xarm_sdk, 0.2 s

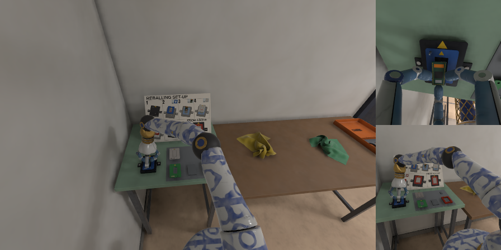R 553 339 33, -16 14 -98, -43 -90 -6, 27, tips 0 -22 132, 19 11 132, -18 11 131. Base. Camera 26 147 708, 78 -4 -62, -5 -100 0
arm.set_servo_cartesian([552.5, 338.8, 32.8, -176.4, 11.8, -25.0])
arm.set_gripper_position(162)
arm.move_thumb(0.0, -22.1, 132.1)
arm.move_index(18.8, 11.3, 131.7)
arm.move_middle(-17.6, 10.8, 131.1)
base.move(0.0, 0.0, 0.0)

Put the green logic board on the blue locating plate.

arm.set_servo_cartesian([552.6, 338.2, 31.7, -176.5, 12.0, -25.0])
arm.set_gripper_position(72)
arm.move_thumb(0.0, -20.0, 131.0)
arm.move_index(15.6, 9.4, 130.6)
arm.move_middle(-17.0, 9.4, 131.0)
